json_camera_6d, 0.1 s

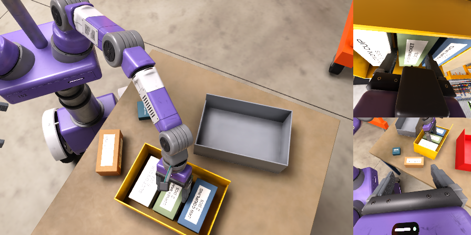R -439 17 683, 77 17 62, 20 86 -47, 94. L -12 232 862, -5 78 62, 88 32 -34, 76. Camera 946, -3 -43 -90
{"right": {"position": [-0.439, 0.017, 0.683], "rotation": [0.611, -0.485, -0.626, 0.195, 0.858, -0.474], "gripper": 0.094}, "left": {"position": [-0.012, 0.232, 0.862], "rotation": [0.465, -0.533, 0.707, 0.884, 0.322, -0.339], "gripper": 0.076}}

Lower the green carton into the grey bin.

{"right": {"position": [-0.439, 0.017, 0.683], "rotation": [0.611, -0.485, -0.626, 0.195, 0.858, -0.474], "gripper": 0.094}, "left": {"position": [-0.012, 0.236, 0.869], "rotation": [0.465, -0.533, 0.707, 0.884, 0.322, -0.339], "gripper": 0.076}}
